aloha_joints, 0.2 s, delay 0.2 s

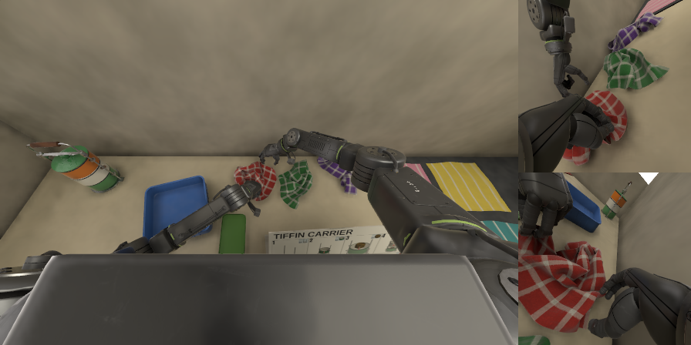R joints 59 18 -92 50 111 -39 -64, 560 -47 862, 0 0 -100, 24 97 0, 40, tips 12 13 104, 20 66 105, 5 66 105, -8 34 55, -18 32 50. L joints 10 23 -54 104 4 -58 30, 396 17 854, 0 0 -100, -87 50 0, 0, tips 14 -46 99, 20 -45 104, 4 -45 103, -9 -36 47, -18 -35 43. Torso joints 877. Base. Head 0 60. Camera 121 0 1530, 50 0 -87, 0 -100 0
[0.178, 0.399, -0.943, 1.816, 0.066, -1.016, 0.523, 0.00, 0.014, -0.046, 0.099, 0.020, -0.045, 0.104, 0.004, -0.045, 0.103, -0.009, -0.036, 0.047, -0.018, -0.035, 0.043, 1.032, 0.309, -1.613, 0.875, 1.940, -0.673, -1.121, 0.50, 0.012, 0.013, 0.104, 0.020, 0.066, 0.105, 0.005, 0.066, 0.105, -0.008, 0.034, 0.055, -0.018, 0.032, 0.050, 0.877, 0.000, 0.000, 0.000, 0.000, 1.046]

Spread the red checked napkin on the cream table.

[0.175, 0.416, -0.937, 1.857, 0.076, -1.044, 0.521, 0.00, 0.019, -0.072, 0.079, 0.016, -0.027, 0.095, 0.004, -0.028, 0.093, -0.009, -0.036, 0.047, -0.018, -0.035, 0.043, 1.032, 0.309, -1.613, 0.874, 1.940, -0.673, -1.121, 0.50, 0.013, 0.013, 0.104, 0.020, 0.066, 0.105, 0.005, 0.066, 0.105, -0.009, 0.034, 0.055, -0.017, 0.032, 0.050, 0.877, 0.000, 0.000, 0.000, 0.002, 1.046]
